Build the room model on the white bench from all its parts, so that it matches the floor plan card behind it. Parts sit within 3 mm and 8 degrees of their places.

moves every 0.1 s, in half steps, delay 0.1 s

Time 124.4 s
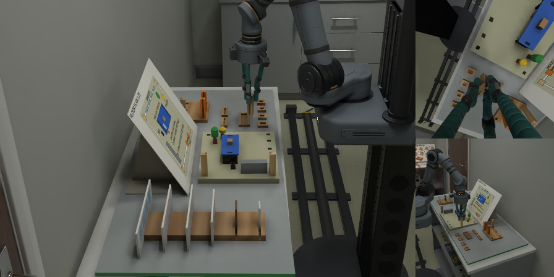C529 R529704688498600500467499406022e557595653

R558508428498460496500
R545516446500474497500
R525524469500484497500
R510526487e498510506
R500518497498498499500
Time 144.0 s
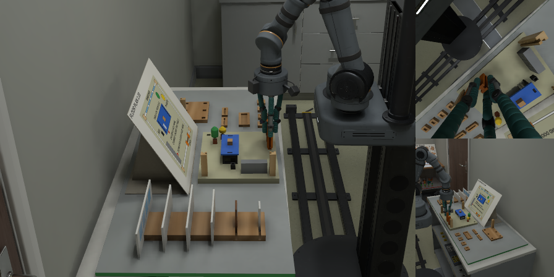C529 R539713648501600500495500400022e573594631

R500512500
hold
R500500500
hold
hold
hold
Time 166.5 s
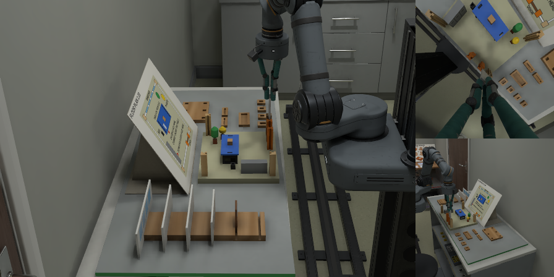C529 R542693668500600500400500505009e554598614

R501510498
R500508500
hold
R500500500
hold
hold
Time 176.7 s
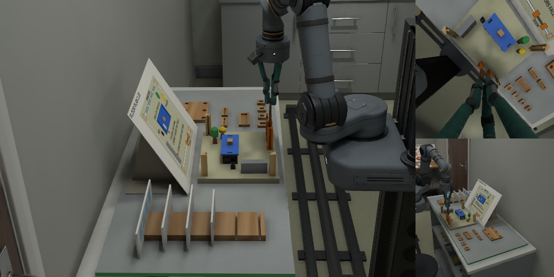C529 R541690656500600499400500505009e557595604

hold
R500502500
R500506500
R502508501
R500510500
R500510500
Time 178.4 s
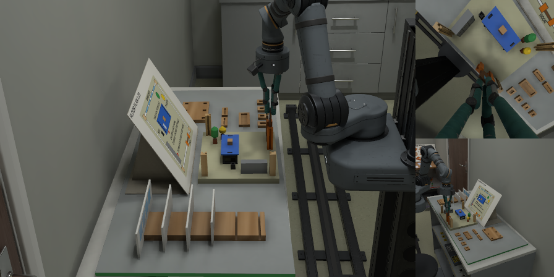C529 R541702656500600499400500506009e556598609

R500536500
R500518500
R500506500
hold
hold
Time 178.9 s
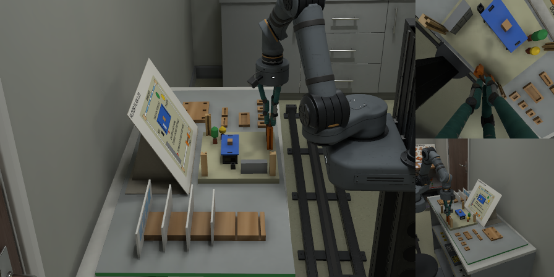C529 R541708656499600500400500506009e555599611

R500500500500500500512
hold
hold
hold
hold
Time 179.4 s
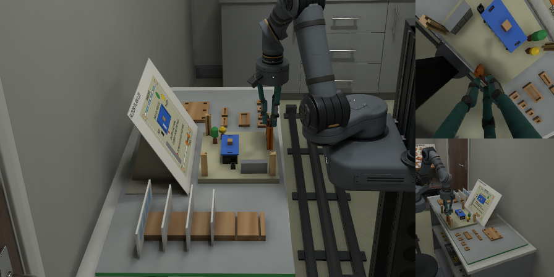C529 R541708656499600500400499506021e555599611

hold
R500488497
R496476489499500502506
R484474468
R472482440
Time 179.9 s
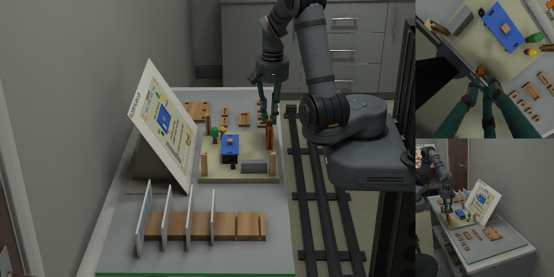C529 R540704653499600499400499506028e556597607

R461490414e509492437
R453496398
R450498389
R448500389498500499500
R449500390
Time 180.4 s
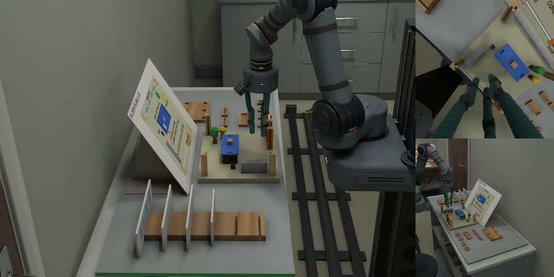C529 R527703626499600500400499506027e558595589

R450500389
R449500388
R449500388
R448500389
R448500389
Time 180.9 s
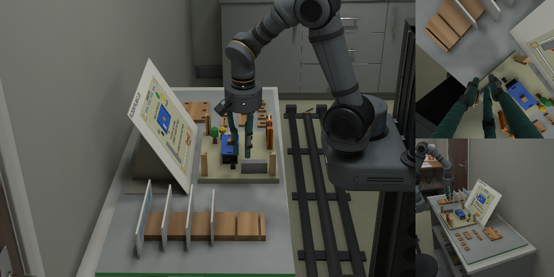C529 R513703596500600500400500506027e557595576

R447500386
R447500386499498502500
R446500388
R448502392
R456508405e471524461
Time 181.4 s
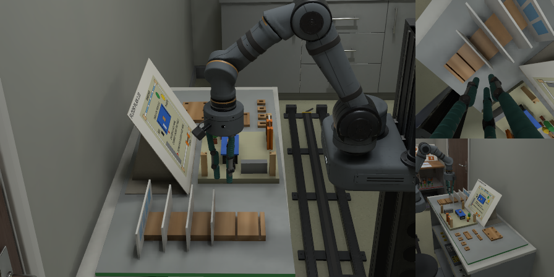C529 R501703569500600501400500505027e552597567

R466516425e474524468
R478524456e480522480
R487526483
R495518496
R497506500
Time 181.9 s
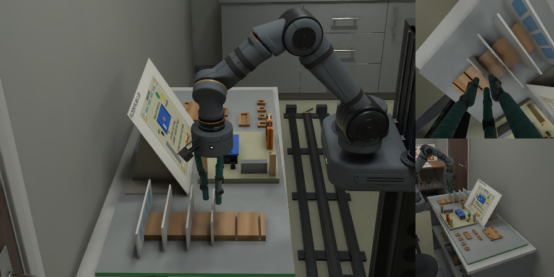C529 R494708555500600500400500505027e545604559

hold
hold
hold
hold
R500512500
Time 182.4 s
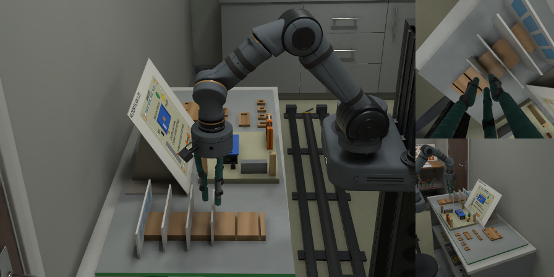C529 R494708555500600500400500505027e545603559

R500524500
R500534500
R500538500
R500534500
R500526500
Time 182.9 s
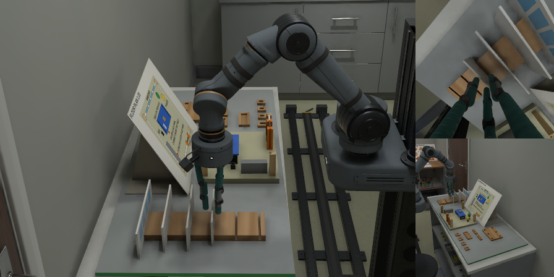C529 R494716555500600500400500505028e542606559

R500514500
hold
hold
R500498500500500500472
R500500500
hold
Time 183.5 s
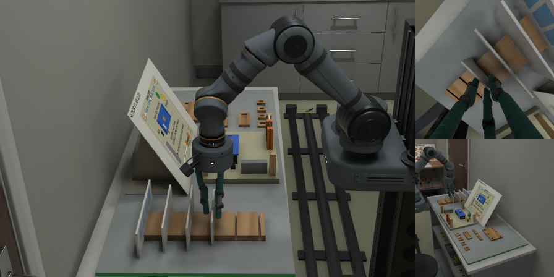C529 R494718555500600500400500505022e540608559

hold
hold
hold
hold
hold
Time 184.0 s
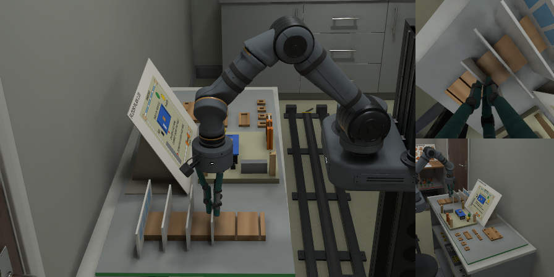C529 R494719555500600500400500505010e540608559

hold
hold
R500478500
R500456500
R504438505
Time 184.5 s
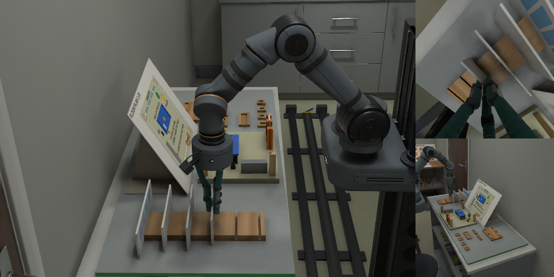C529 R494715555499600500400499505009e541607559

R507430510
R513432522
R519440534
R527448545
R533456557
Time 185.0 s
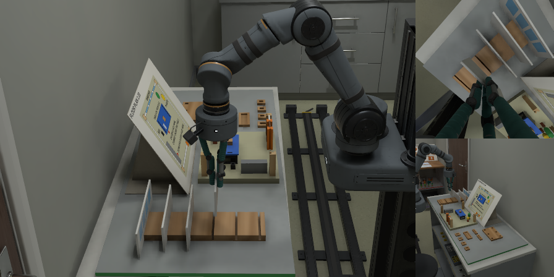C529 R497698560499600499400499505009e550599562

R542464571
R550470584
R557478594
R561486602
R564494609
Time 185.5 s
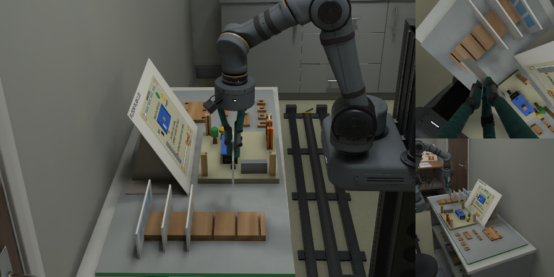C529 R512689585498600499400498505009e565592570

R567500612
R567500612
R567500612
R567502612
R566504609
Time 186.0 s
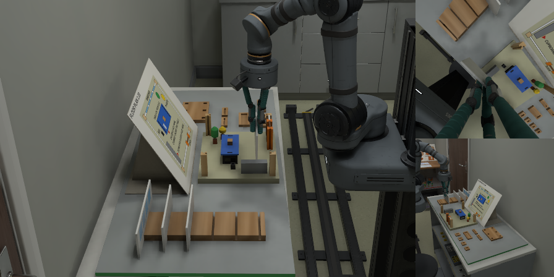C529 R530689614498600499400499505009e568590576

R558510593e485504541
R545516573e489506542
R528524543
R510528520
R501520506
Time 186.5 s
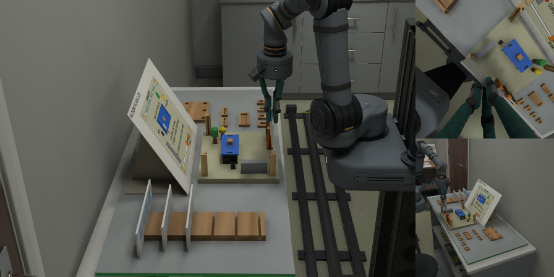C529 R540694630500600499400500505009e564591585

R502506501
hold
hold
hold
R498504499
R500506500
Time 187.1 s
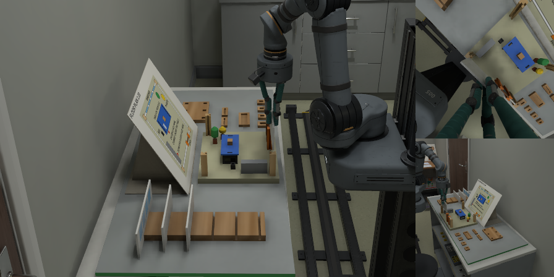C529 R540694630500600500400500505009e564592585

R500510500499502502500
R500512500
R499512502500500500500
R500510500
R500508500
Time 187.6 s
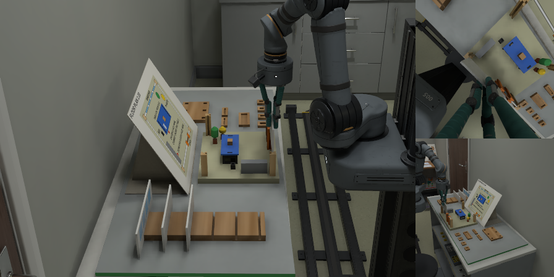C529 R540697630499600499400499506009e563592586

R500504500
hold
hold
R500520500
R500540500
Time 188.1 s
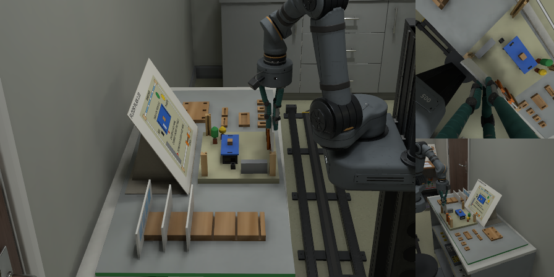C529 R540700630499600499400499506009e563592588

R500554500
R500558500503500500500
R500554500
R500540500
R500520500
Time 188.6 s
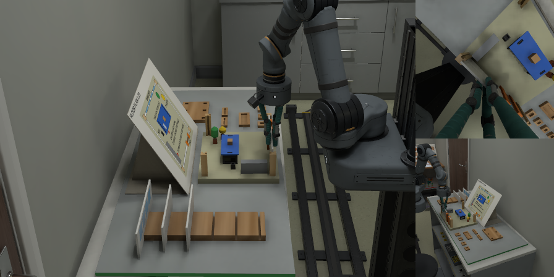C529 R540714630500600500400500506009e558596596

R500506500
hold
hold
hold
hold
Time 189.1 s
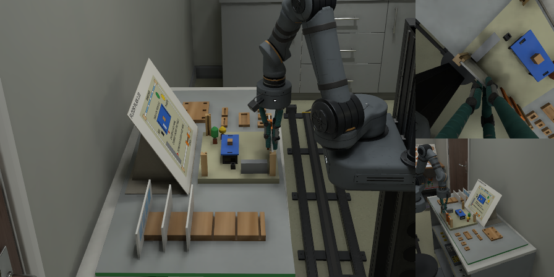C529 R540715630500600500400500506009e558596596

R500500500500500500512
hold
hold
hold
hold
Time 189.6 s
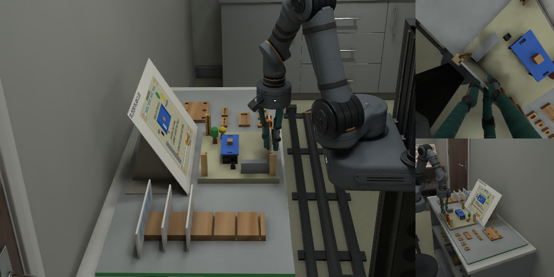C529 R540715630500600500400500506021e558596596

hold
hold
hold
R500480500
R500460500
R500454497
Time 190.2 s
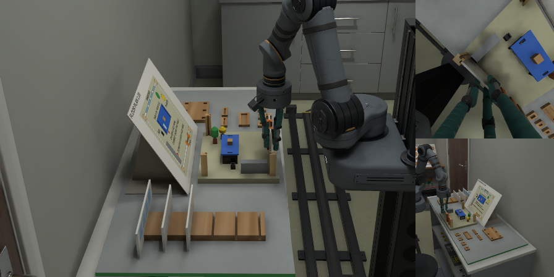C529 R540712630500600500400500506021e560595593

R494458491500500500506
R477468473
R460480450
R442490427
R431496414
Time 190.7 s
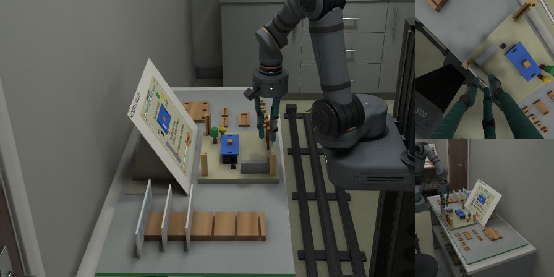C529 R533703622500600501400500506027e561592584

R426500408
R423502406
R421500405496498502500
R424500404
R424502404
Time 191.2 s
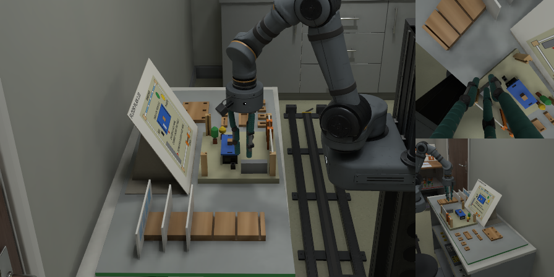C529 R513703598501600500400501505027e555594576

R424502404
R423500406e461526466
R423500406
R424502404
R425504410
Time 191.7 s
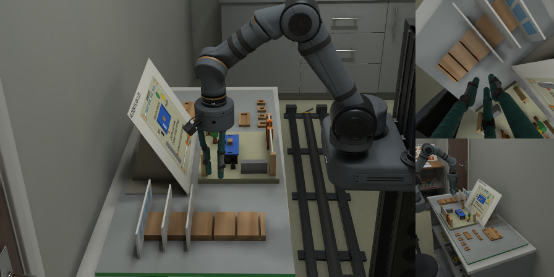C529 R493703572501600500400501505027e542601567

R435508422
R451514439
R469522465
R483526485
R494518498
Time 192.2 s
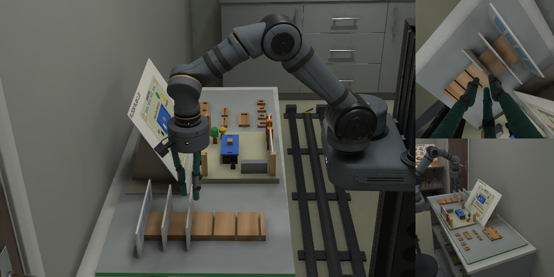C529 R480706556501600500400501505027e533607561

hold
hold
hold
R498512499
R498524499
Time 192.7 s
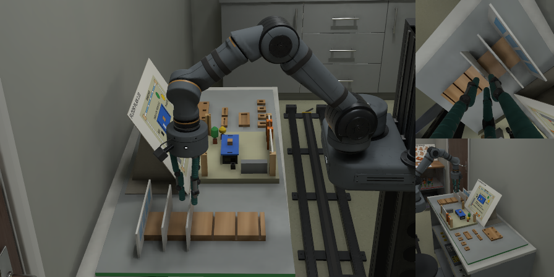C529 R479708556499600499400499505027e532608561

R499536502
R499542502
R500536500
R500526500
R500514500
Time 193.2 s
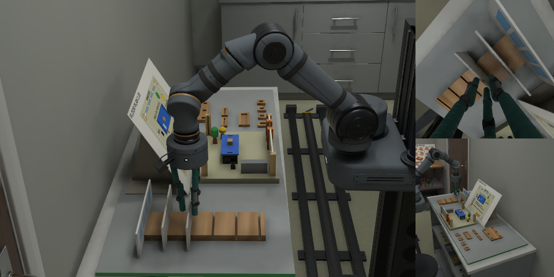C529 R479717556500600499400500505027e529612560

hold
hold
R500498500500500500472
hold
hold
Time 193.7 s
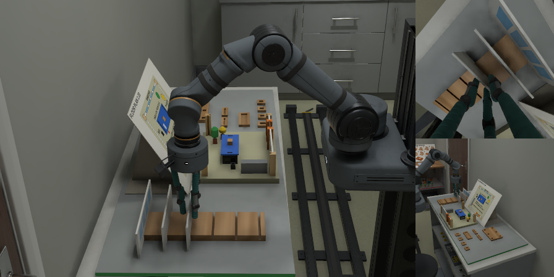C529 R479718556500600499400500505020e529612560

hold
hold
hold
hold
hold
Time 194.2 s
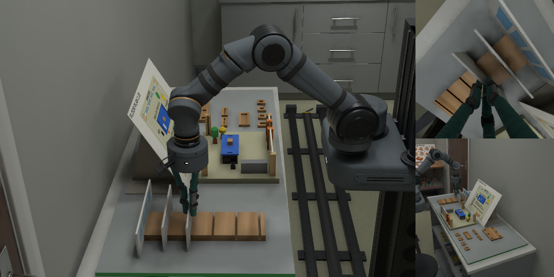C529 R479718556500600499400500505010e529612560

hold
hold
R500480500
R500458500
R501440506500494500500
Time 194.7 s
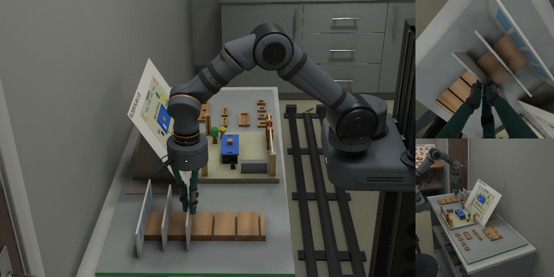C529 R479716556500600499400500505010e529612560

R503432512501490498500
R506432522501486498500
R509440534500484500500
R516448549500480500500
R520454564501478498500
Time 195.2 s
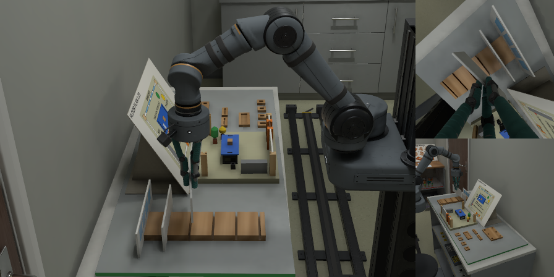C529 R480698562499600500400499493010e535604564

R524462575501474498500
R526470586501470498500
R530478597501464498500
R532486605501460498500
R533492614501456498500
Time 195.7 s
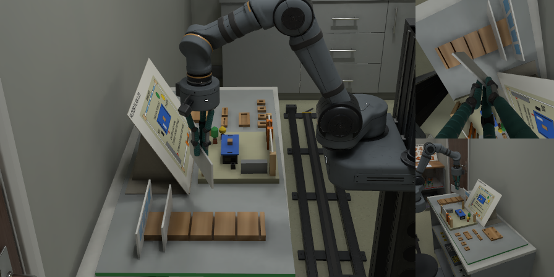C529 R489689587499600500408499461009e544596576

R535496618501452498500e510496544
R538500620501450498500
R538500620501450498500
R537500622501450498500
R535500621501450498500
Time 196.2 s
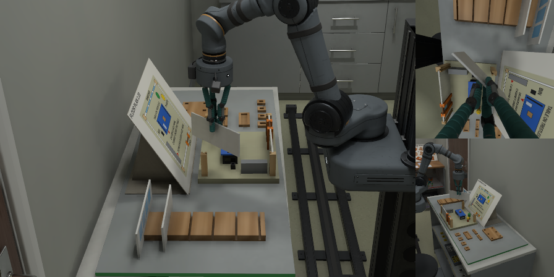C529 R499689620499600499435499424009e546594590

R536500619503452500500
R536500619503452500500
R538500620503454500500
R537500622501458498500
R536500619500462500500
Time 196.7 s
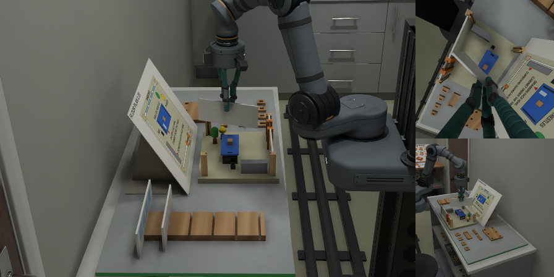C529 R508689649499600500469499405009e544595604

R534504612502466501500
R530510597502474501500
R523514574503482500500
R512522544503490500500
R504526518
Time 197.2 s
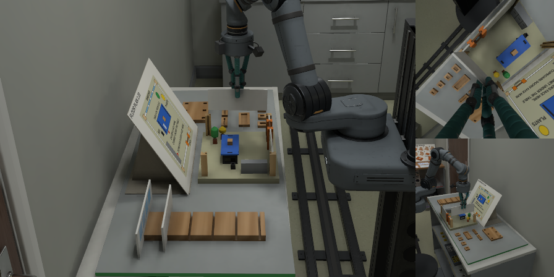C529 R516691675500600499494499400009e542598624

R500518503
hold
hold
hold
R501500498
R501504498498498499500
